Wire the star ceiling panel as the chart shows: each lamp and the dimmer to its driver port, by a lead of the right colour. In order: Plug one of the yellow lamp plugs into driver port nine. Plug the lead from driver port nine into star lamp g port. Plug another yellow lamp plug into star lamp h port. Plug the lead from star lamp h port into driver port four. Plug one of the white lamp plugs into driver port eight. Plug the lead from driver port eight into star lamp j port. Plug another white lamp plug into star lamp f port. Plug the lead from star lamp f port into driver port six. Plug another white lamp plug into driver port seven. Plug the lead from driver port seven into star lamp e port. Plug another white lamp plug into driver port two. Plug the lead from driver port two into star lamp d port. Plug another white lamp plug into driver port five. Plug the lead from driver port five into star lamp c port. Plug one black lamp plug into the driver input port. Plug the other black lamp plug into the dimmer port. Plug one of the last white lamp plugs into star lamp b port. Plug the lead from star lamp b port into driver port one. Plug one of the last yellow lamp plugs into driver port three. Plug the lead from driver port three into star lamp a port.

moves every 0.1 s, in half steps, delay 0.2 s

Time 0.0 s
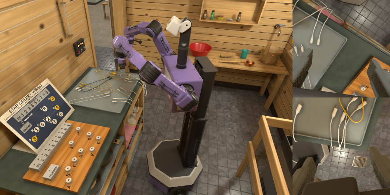C537 R470691644500600500488500599094e515607579 L465669541500600500512500401094e508621469

hold
R500496500 L500496500
R500484500e500484500 L500484500e500484500
R500468500e500468500 L500468500e500468500
R500450500e502452500 L500450500e500452500
R502436500e504446499 L500438498e502444502
R502434500e504444499 L500434498e503442503
R500438500e502444498 L500438500e502444500
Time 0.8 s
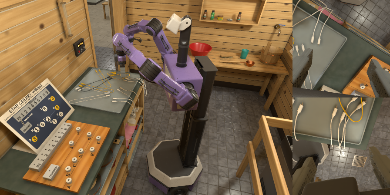C537 R470685644500600500488500599094e515600579 L465663541500600500512500401094e508615469

R500446498e500446500 L502444500e500444500
R500446498e500444500 L500446500e500446500
R500446500e500444500 L500446500e500444500
R500444500e500444500 L500444500e500444500
R500444500e500444500 L500444500e500444500
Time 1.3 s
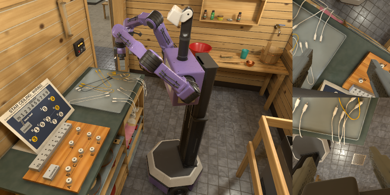C537 R470673644500600500488500599094e516589579 L465650541500600500512500401094e508603469

R500450500e498446502 L500450500e498446500
R500460500e494448501 L500460500e497450497
hold
hold
hold
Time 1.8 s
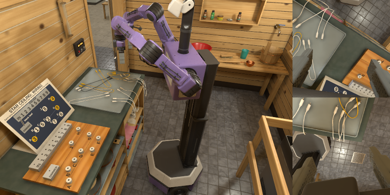C537 R470663644500600500488500599094e516580579 L465641541500600500512500401094e508594469

hold
hold
hold
B502500496
B509500484
B518499466
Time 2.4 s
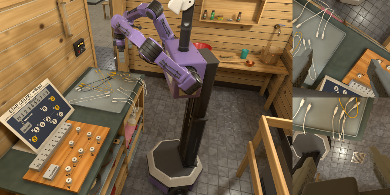C537 R470662644500600500488500599094e515578579 L465640541500600500512500401094e508592469

R495502503 B526499450
L490502506 B531498442
R497502505 L494502507 B533498440
B530499445
B523499458
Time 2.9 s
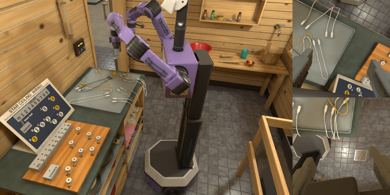C537 R476662658500600500504500600094e510578588 L455640557500600500496500400094e482592481

L507496495 B514500474
R505496495 L508496493 B505500490
B500500495
R501498494 L504498493 B499500490
B500500482
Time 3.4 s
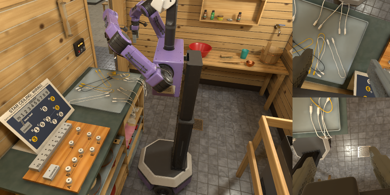C537 R481662667500600500515500599094e508578593 L449640570500600500485500401094e471592489

B500500475
R499502506 L499500506 B500500468
B500500462
R504498501 B500500457
R504498499 B500500452
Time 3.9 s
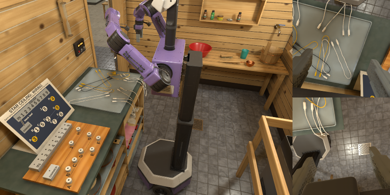C537 R493662673500600500523500597094e514578597 L452640578500600500477500403094e467592497

B500500447
L500500502 B500500441
B500500436
R502500500 B500500432
B500500429
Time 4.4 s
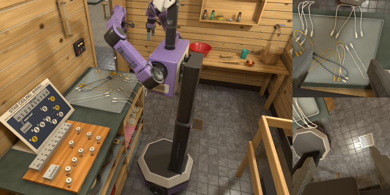C537 R521662681500600500542500591094e527578603 L462639596500600500458500409094e460592515

B500500425
B500500422
B500500420
R502500500 L502500500 B500500418
B500500415
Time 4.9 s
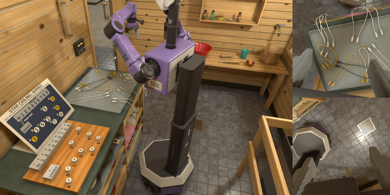C537 R561662684500600500565500576094e546578607 L482639618500600500435500424094e458592541

B500500414
B500500414
B500500414
B500500414
B500500414
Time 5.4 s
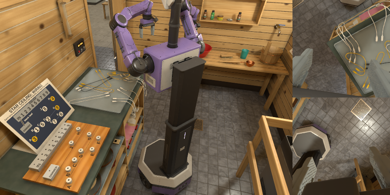C537 R607662673500600500586500552094e568578605 L511640636500600500414500448094e464592570

B500500416
B500500418
B500500420
B500500423
B500500427
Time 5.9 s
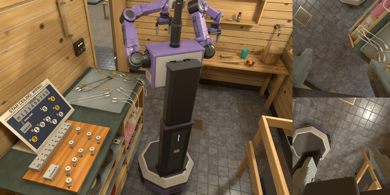C537 R643662652500600500597500526094e585578598 L540640643500600500403500474094e475592591

B500500431
B500500434
L498500500 B500500438
B500500444
R498500502 B500500449
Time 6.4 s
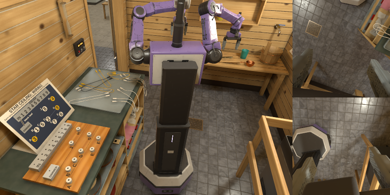C537 R672662620500600500600500497094e602578585 L571640641500600500400500503094e495592612

B500500454
B500500460
B500500466
L498500502 B500500472
B500500478
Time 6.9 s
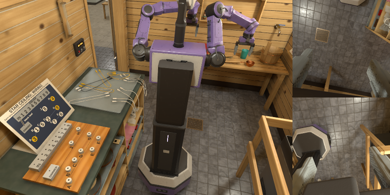C537 R684662599500600500598500480094e608578577 L588640637500600500402500520094e506592619

R498498502 B500500485
L496500501 B500500492
hold
hold
hold
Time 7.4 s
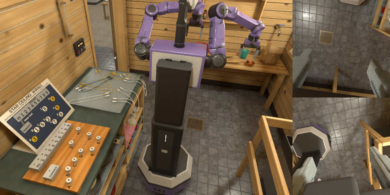C537 R688662589500600500596500473094e611578573 L595640634500600500404500527094e512592622

R500500500
hold
hold
hold
L498502502
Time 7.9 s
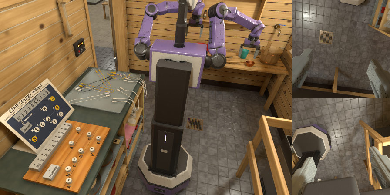C537 R688662590500600500596500473094e610578573 L594640634500600500404500527094e511592622

L497504505503500503500
L494508509505500503500
L491514514509498506500
L487518520513498507500e499504504
L484522525516498510500e499506506
L481526531520500511500e499506506
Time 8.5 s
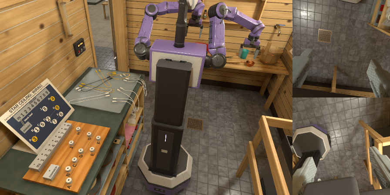C537 R687662590500600500596500473094e610578573 L594641635498600503404498526094e511592622

L480528536522500511500e499504504
L476530542526500514500e499504504
L474532545530498515500e501506504
L471532549533500516500e501506504
L470532553537500516500e501506506
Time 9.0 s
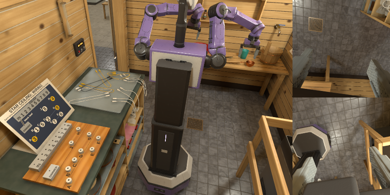C537 R687662590500600500596500473094e611578573 L590646642491598516404487525094e511593623

L467530556539502517500e501506506
L467528558541504517500e501506506
L468524561543506518500e501508506
L470522561547508519500e501508506
L475518560550512517500e500510508
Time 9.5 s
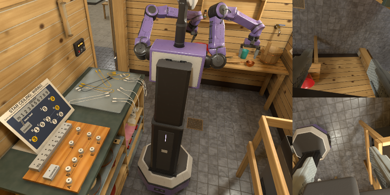C537 R687662590500600500596500473094e611578573 L583653654479588543407468519094e511595624

L477514556552514515500e500510508
L485508552554518514500e500510508
L490504547556522514500e500510508
L497500540557526512500e500512510
L505498532555530510500e500512510
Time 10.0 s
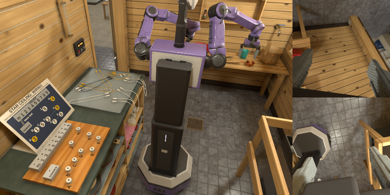C537 R687662590500600500596500473094e611578573 L578656666475564573413452512094e511597626

L514496521554536508500e498512510
L521496509554540504500e498512510
L528496492553546501500e498514510
L536498475549550499500e500514510
L542500458546556496500e497516512
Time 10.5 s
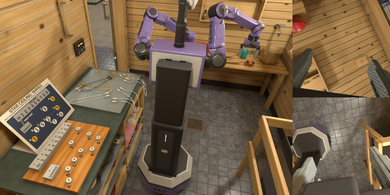C537 R687662590500600500596500473094e611578573 L580656671493529595419442511094e511599628

L546502438543562493500e497516512
L549506419537568490500e497516512
L545508397532572486500e497516512
L532512390524572477500e495518513
L502514415506562454500e484520515
